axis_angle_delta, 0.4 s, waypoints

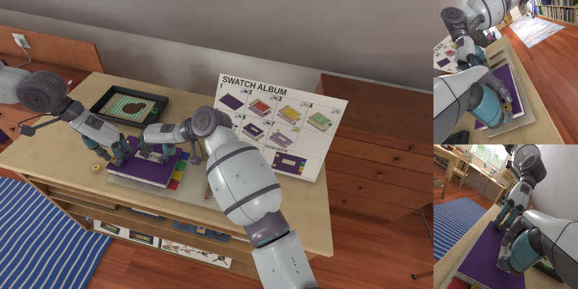R 695 3 99, -4 29 -96, -13 95 29, 25, tips 21 35 153, 30 81 154, 6 81 154. L 636 117 94, 1 1 -100, -27 96 1, 15, tips 21 -39 153, 34 -75 154, 8 -75 154. Base. Camera 369 -301 672, 61 19 -77, 37 -92 7

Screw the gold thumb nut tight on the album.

right position: 0.0 0.0 -0.4; rotation: 0.91 0.41 0.08 0.3; gripper: 2.9; thumb: 0.0 -0.4 0.0; index: 0.0 0.1 0.0; middle: 0.0 0.1 0.0
left position: 0.1 -0.1 0.0; rotation: -0.01 0.02 -1.00 29.8; gripper: 0.0; thumb: 0.1 -1.2 -0.3; index: -0.1 0.7 -0.2; middle: 0.1 0.5 -0.2
base: 0.0 0.0 0.0
